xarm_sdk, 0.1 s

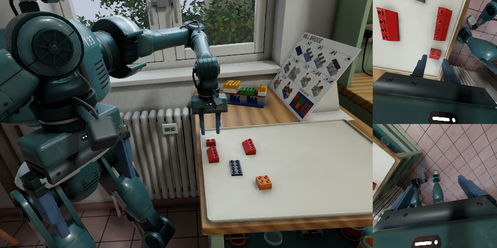R 376 -178 1075, 0 0 -100, 0 -100 0, 110. L 306 300 912, 0 0 -100, -85 -52 0, 38. Base. Camera 636 -314 1315, -50 73 -47, 84 53 -9
right.set_servo_cartesian([376.4, -178.3, 1075.4, -180.0, 0.0, 0.0])
right.set_gripper_position(850)
left.set_servo_cartesian([305.8, 300.4, 911.9, -179.9, 0.1, -58.7])
left.set_gripper_position(296)
base.move(0.0, 0.0, 0.0)

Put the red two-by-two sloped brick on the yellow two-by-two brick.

left.set_servo_cartesian([304.4, 300.5, 904.8, -179.9, 0.1, -59.2])
base.move(-0.1, 0.1, 0.0)
